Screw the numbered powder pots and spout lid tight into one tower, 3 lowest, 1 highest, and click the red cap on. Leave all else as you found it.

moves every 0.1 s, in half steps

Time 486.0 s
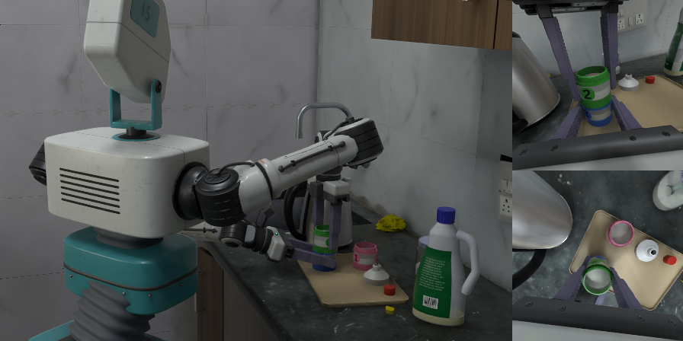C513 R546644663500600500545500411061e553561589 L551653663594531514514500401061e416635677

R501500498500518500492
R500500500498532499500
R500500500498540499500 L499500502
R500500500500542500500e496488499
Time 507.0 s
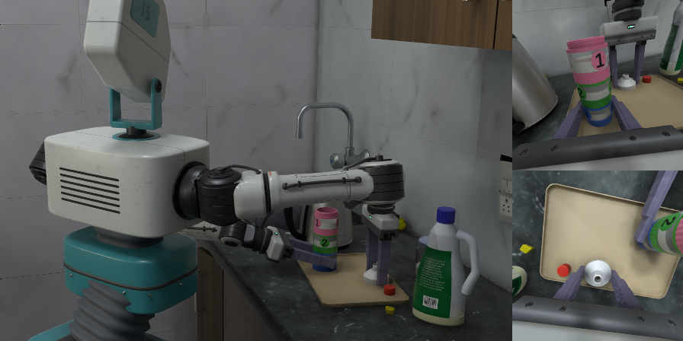C513 R576658640500600500481500598062e561577568 L551653662595530510510500401061e415633678

hold
hold
R500482500500492500492
R500460500500480500500
R497428503500466500500
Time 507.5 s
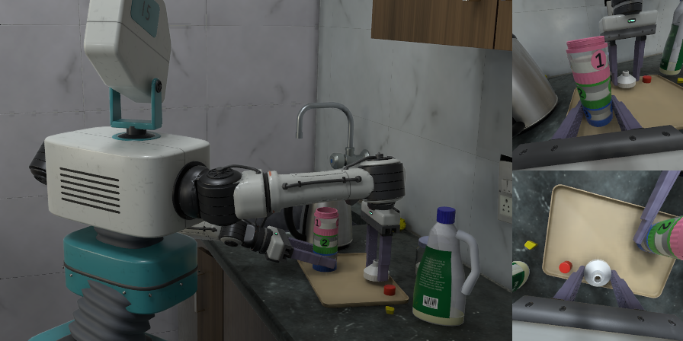C513 R576655641500600500477500597062e561576567 L551653662595530510510500401061e415633678

R492404506500454500500
R484390512500446500500e493458508
R471390518498444499500e490454518
R457398530498442499500e488458532
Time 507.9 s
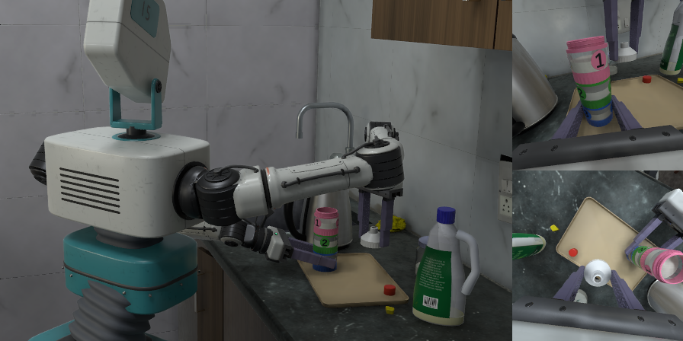C513 R572631643500600500440500580062e560568568 L551653662595530510510500401061e415633678

R442410542500442500500e485462541
R430426553500442500500e481466553
R420446558500442500500e478472560
R420474558500444500500e478484560
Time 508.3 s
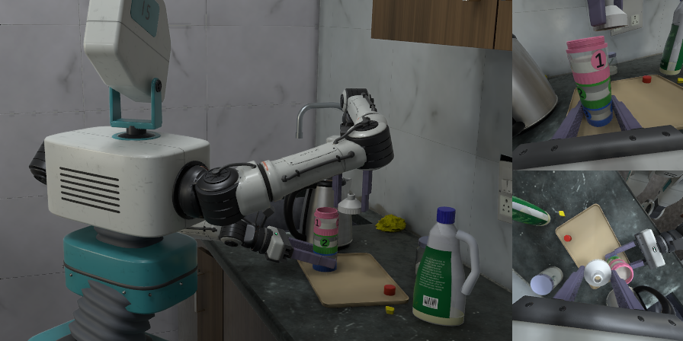C513 R560616652500600500414500551062e556560579 L551653662595530510510500401061e415633678

R428498552500450500500e481494553
R450512536500462500500
R472514520502476501500
R489510507501488503500
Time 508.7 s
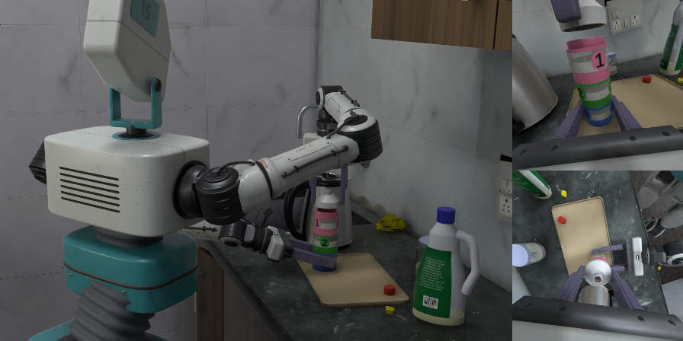C513 R546616662501600500402501518062e553560588 L551653662595530510510500401061e415633678

hold
hold
hold
R502504501
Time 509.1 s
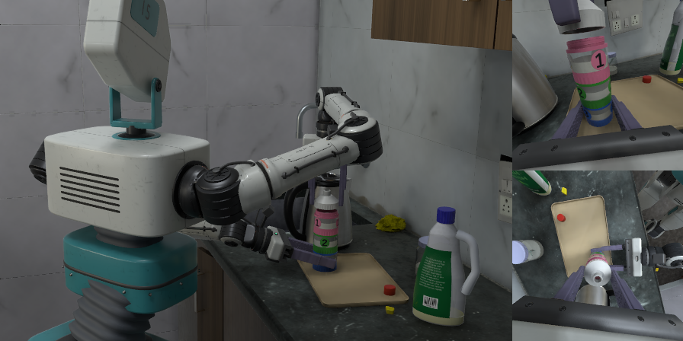C513 R546616662500600500401500516062e553560588 L551653662595530510510500401061e415633678

R502510501500496500500
R500516500501492498500
R500518500501492498500
R500514500500492500500
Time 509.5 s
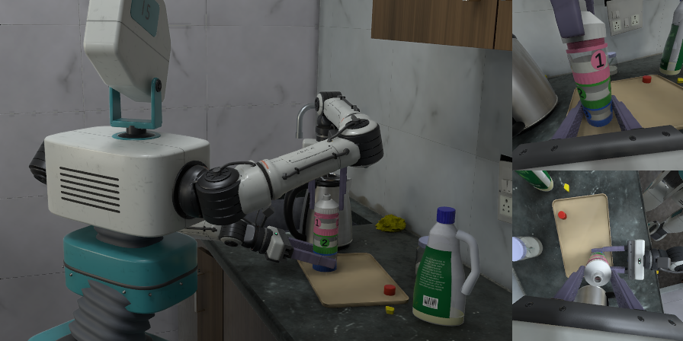C513 R546620662501600500401501511062e553562588 L551653662595530510510500401061e415633678

R499510502500494500500
R499506502
hold
hold
R500504500500546500500
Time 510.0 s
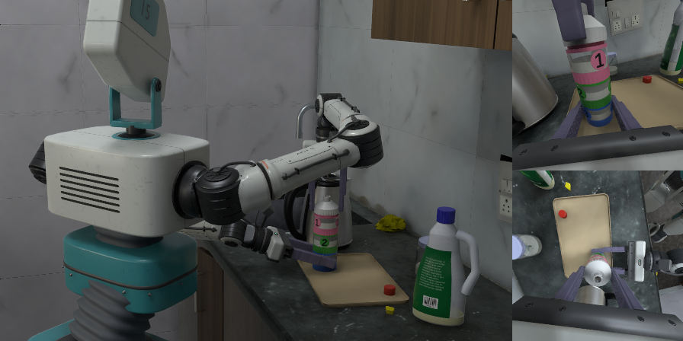C513 R546620662500600500400500510062e553562588 L551653662595530510510500401061e415633678

R500504500500592500500e497490495
R500504500500610500500
R500504500500612500500
R500504500500612500500e498492499
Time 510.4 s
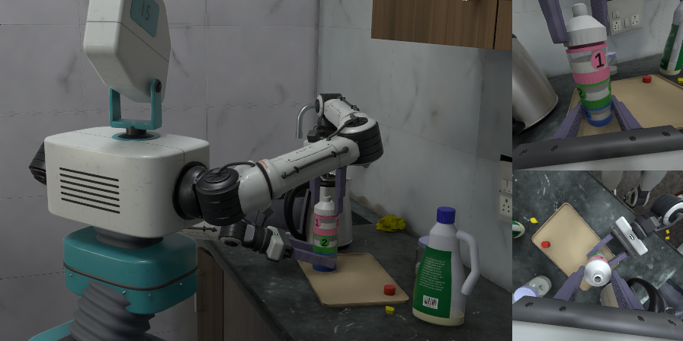C513 R546620662500600500426500567062e553561588 L551653662595530510510500401061e415633678

R500504500500612500500
R499504502500612500500e496488499
R499504502500612500500
R500504500502612501500e496488499
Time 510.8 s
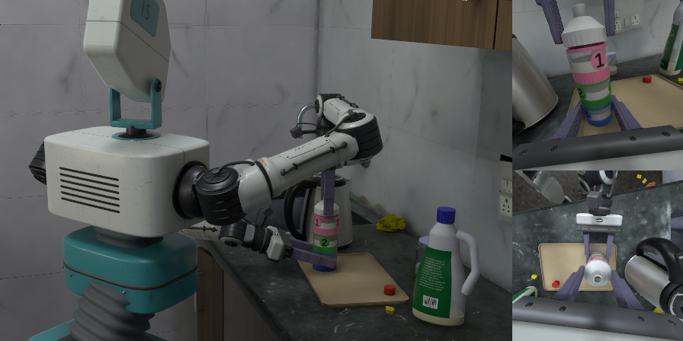C513 R546621662501600500500500600062e552558588 L551653662595530510510500401061e415633678

R500504500502612501500
R499504502501612503500e496488499
R499504502501612503500
R497504501502612501500
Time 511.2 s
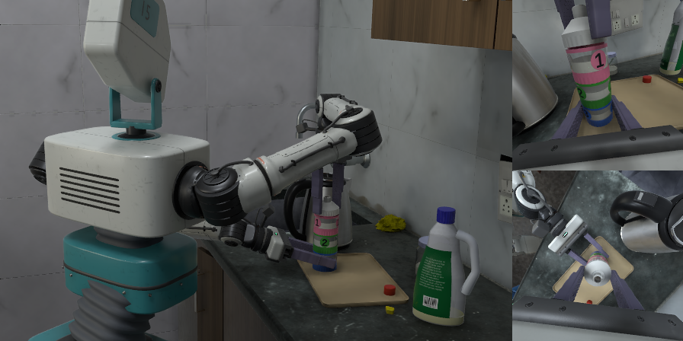C513 R546621662500600500581500559062e551556587 L551653662595531510510500401061e415633678

R497504501502612501500e494484498
R499504502502612501500
R499504502502612501500
R499504502502610501500e494486500
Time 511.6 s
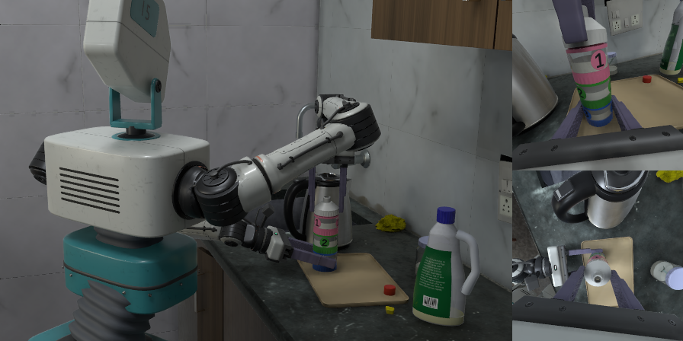C513 R546621662501600500599499489062e550553587 L551653662595530510510500401061e415633678

R499504502502610501500
R499504502502612501500e494484500
R499504502502612501500
R499504504502612501500e492484499
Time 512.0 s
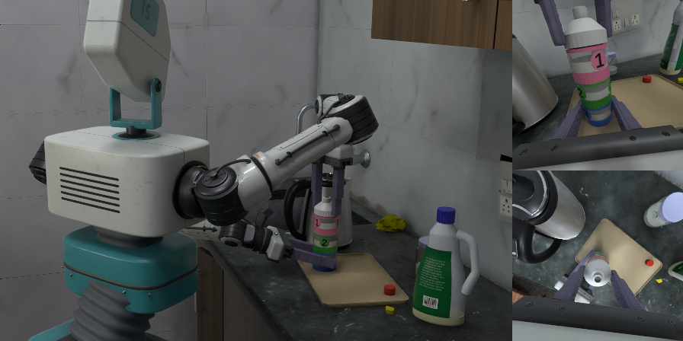C513 R546621662500600499551499414062e549549587 L551653662595530510510500401061e415633678

R499504504502612501500
R499504504502612501500e489482501
R499504502502612501500e494490498
R499504502502612501500
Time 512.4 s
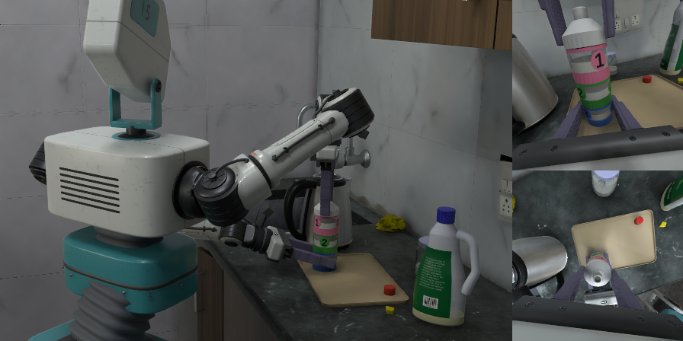C513 R546621662500600499469499405062e547546588 L551653662595530510510500401061e415633678

R499504502502610501500
R499504502502610501500
R499504502501604498510
R499502502500566500500
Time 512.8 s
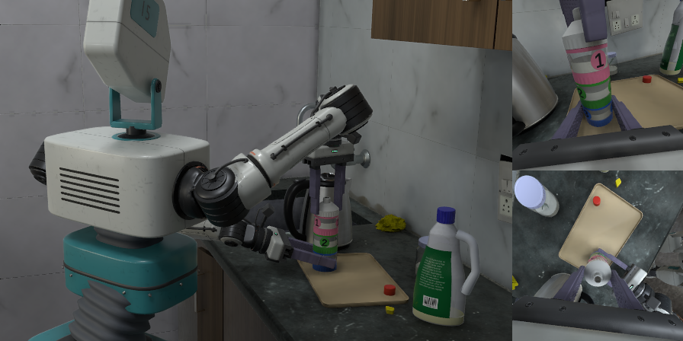C513 R546621662500600499410500456062e545544588 L551653662595530510510500401061e415633678

R499500502502516501500
R499500502502458501500
R500500500501412498500e509512497
R500500500501392498500
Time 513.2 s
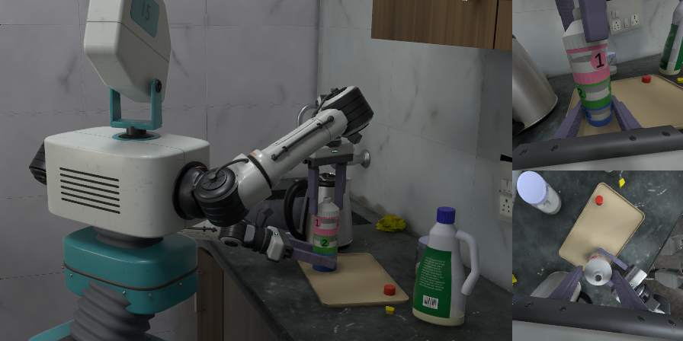C513 R546621662500600500423500437072e546545588 L551653662595530510510500401061e415633678

R500500500500396500500e509514497
R501500498500436500500
R500500500500478500500
R500500500
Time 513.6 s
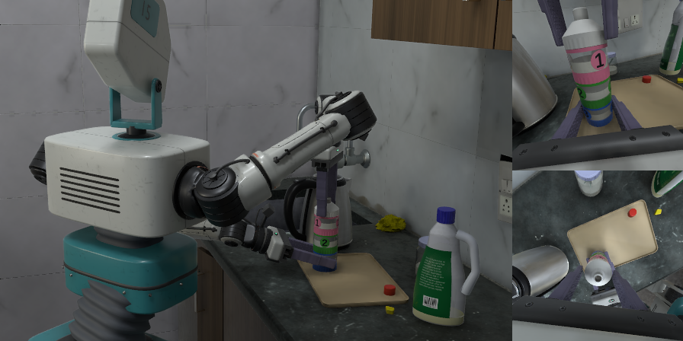C513 R546621662500600500463500407072e548547587 L551653662595530510510500401061e415633678

R500500500500500500483
hold
hold
hold
hold
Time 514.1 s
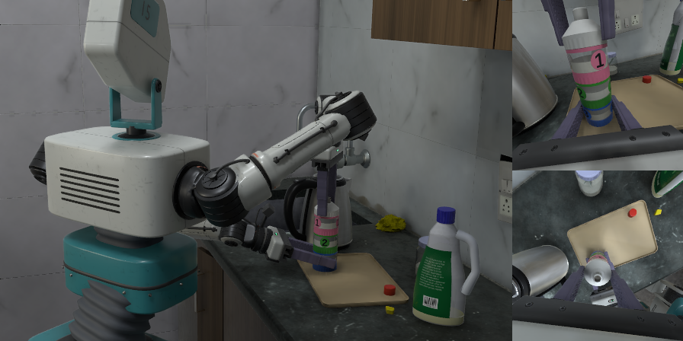C513 R546621662500600500463500407062e548547587 L551653662595530510510500401061e415633678

hold
R501500503500506500500
R501500503500530500492
R500500500500552500500
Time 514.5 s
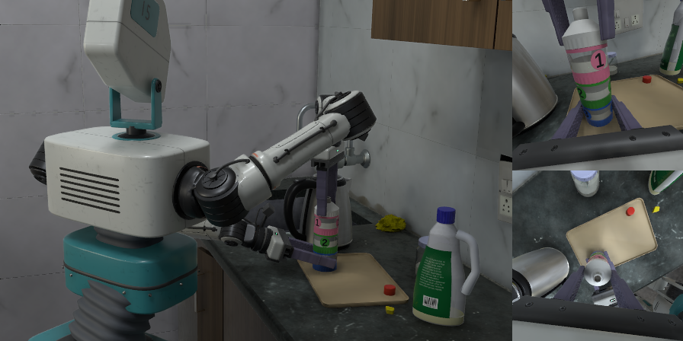C513 R546621662500600500454500411062e547547587 L551653662595531510510500401061e415633678

R500500500500548500500
R500500500500534500500
R500500500500528500500e494490500
R500500500500526500500
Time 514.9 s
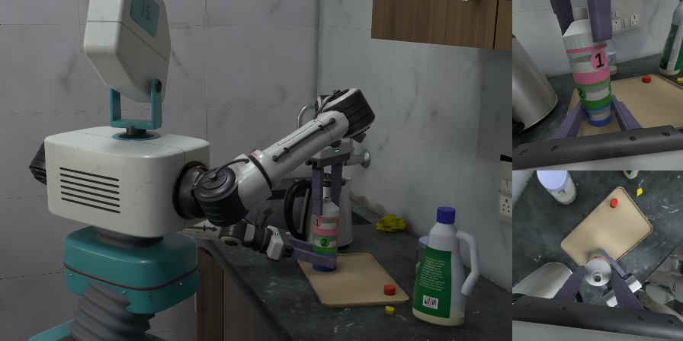C513 R546621662500600500430500428062e547546587 L551653662595531509510500400061e415633679

R500500500500526500500
R500500500500526500500
R500500500500528500500
R500500500500500500500 L500500500500500500500
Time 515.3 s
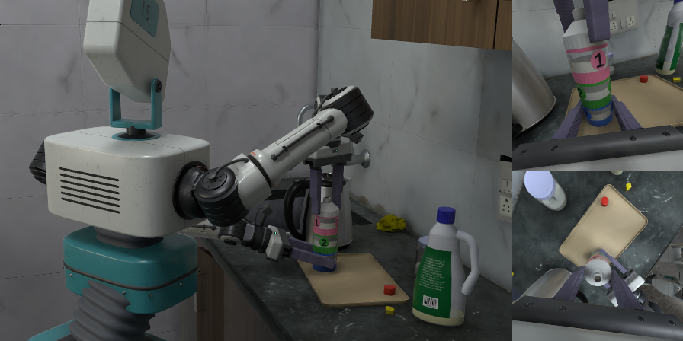C513 R546621662501600500421500439062e546545588 L551653662595530505505499400061e415631680

hold
L501500496498494499500
hold
hold
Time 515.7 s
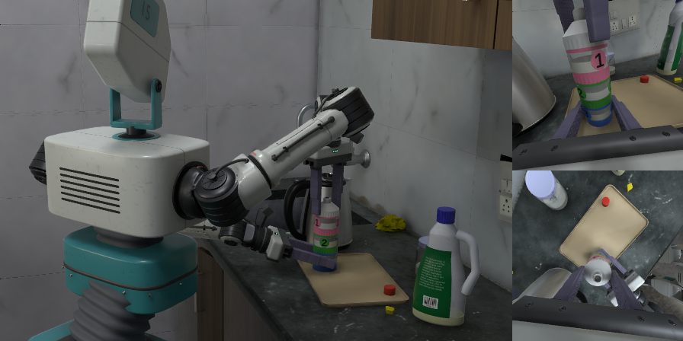C513 R546621662501600500423500436062e546545587 L551653662595530507508499400061e415632679

R500500500500510500500
R500500500500516500500
R500500500500518500500
R502500501500516500521 L501500504500492500500
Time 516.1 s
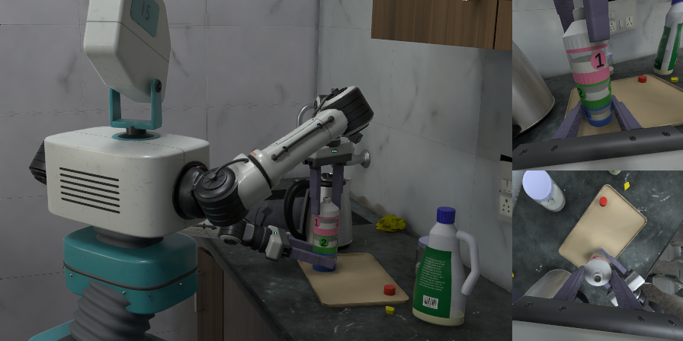C513 R546621662501600499420500439062e546545588 L551653661595530504504499400061e415631681

L501500504502486501500
hold
hold
hold
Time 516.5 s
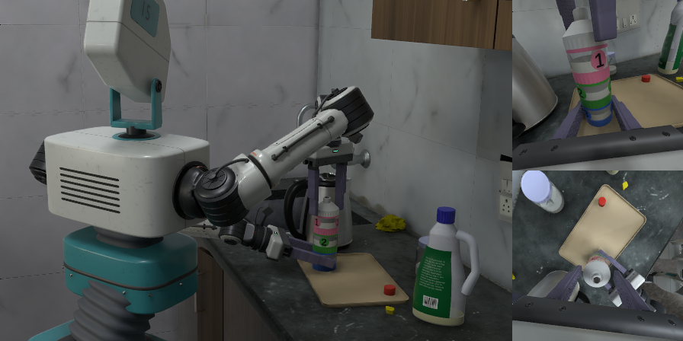C513 R546621662501600499419500442083e546545588 L551653663595531509509500400061e415632679

hold
L501500498498502499500
L501500498
L500500500500504500500
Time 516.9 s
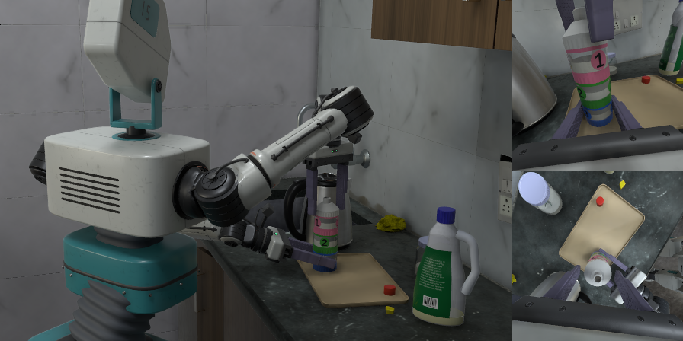C513 R546621662501600499417500444083e546545588 L551653662595530509510499400061e415633678

hold
hold
R506492494500488500500
R514484482500474500500
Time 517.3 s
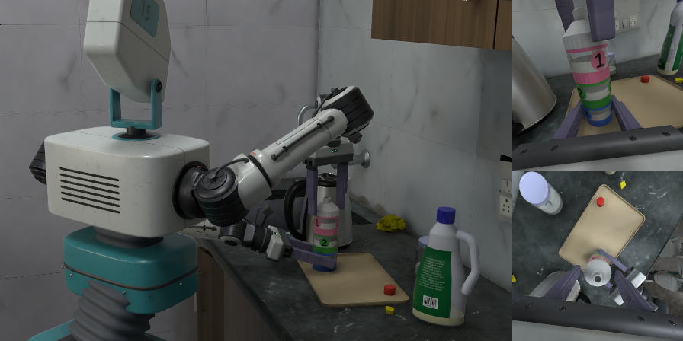C513 R546621662501600499419500441083e546545587 L551653662595530508508500400061e415632679

R535492457499456502500
R555506436499442502500 L500500500500502500500
R568528421500434500500
R573542417500430500463
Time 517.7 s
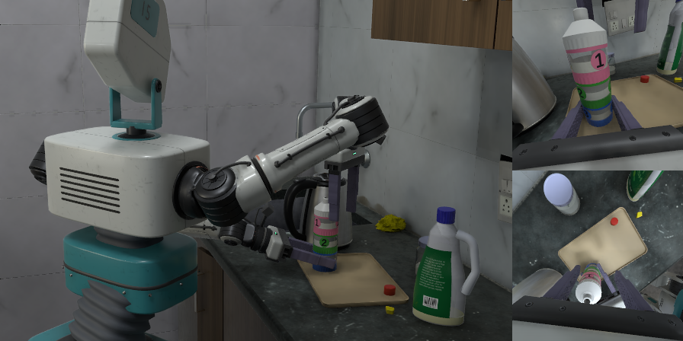C513 R557622649500600500449500414083e553550574 L551653662595530507507500400061e415632680

R574550415500428500500
R571552416500428500500
R568554419498428499500
R565550424498434499500
